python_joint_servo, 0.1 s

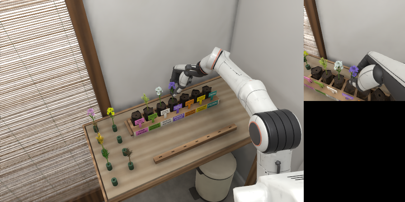R joints 11 17 85 25 59 -42, 728 30 147, -2 43 -90, 100 8 1, 0, tips 21 57 176, 23 76 178, 9 64 89, -15 61 79, -31 60 72. Torso joints 341. Base. Camera -79 356 918, 70 -19 -68, -33 -94 -8
arm.servo_j([0.200, 0.303, 1.491, 0.428, 1.023, -0.735])
arm.gripper.move(0.000)
arm.move_thumb(0.021, 0.057, 0.176)
arm.move_index(0.023, 0.076, 0.178)
arm.move_middle(0.009, 0.064, 0.089)
arm.move_ring(-0.015, 0.061, 0.079)
arm.move_little(-0.031, 0.060, 0.072)
torso.move(0.341)
base.move(0.000, 0.000, 0.000)

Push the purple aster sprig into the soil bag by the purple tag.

arm.servo_j([0.200, 0.305, 1.504, 0.440, 1.010, -0.743])
arm.move_thumb(0.022, 0.064, 0.174)
arm.move_index(0.024, 0.068, 0.175)
arm.move_middle(0.009, 0.064, 0.090)
arm.move_ring(-0.015, 0.062, 0.079)
arm.move_little(-0.030, 0.059, 0.072)
